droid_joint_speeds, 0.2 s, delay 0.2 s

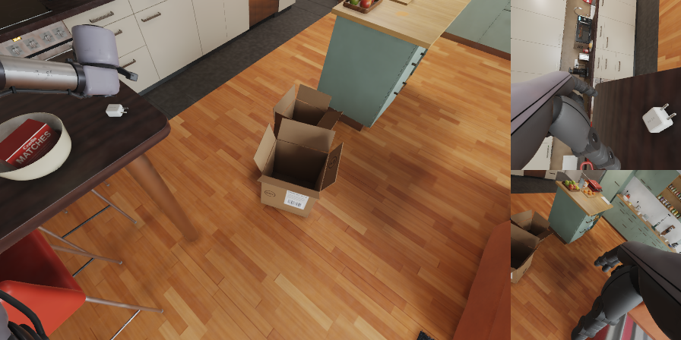R joints 83 30 65 -158 114 167, 619 -401 334, 0 0 -100, 100 0 0, 96, tips 15 -12 123, 26 105 124, 5 106 125, -16 106 122, -40 102 103. L joints -35 123 93 53 -63 68, 493 710 136, -33 56 -76, -79 -61 -11, 71, tips 15 12 123, 26 -105 125, 5 -43 74, -11 -40 66, -27 -37 60. Torso joints 661. Base. Camera 220 34 550, 47 26 -84, 49 -87 0

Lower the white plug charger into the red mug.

[0.00, 0.00, 0.00, 0.00, 0.00, 0.00, 0.00, 0.000, 0.000, 0.000, 0.000, 0.000, 0.000, 0.000, 0.000, 0.000, 0.000, 0.000, 0.000, 0.000, 0.000, 0.000, -0.25, 0.02, -0.05, -0.10, 0.11, 0.23, 0.26, 0.000, 0.000, 0.000, 0.000, 0.000, 0.000, 0.000, 0.000, 0.000, 0.000, 0.000, 0.000, 0.000, 0.000, 0.000, 0.000, 0.000, 0.000, 0.00]
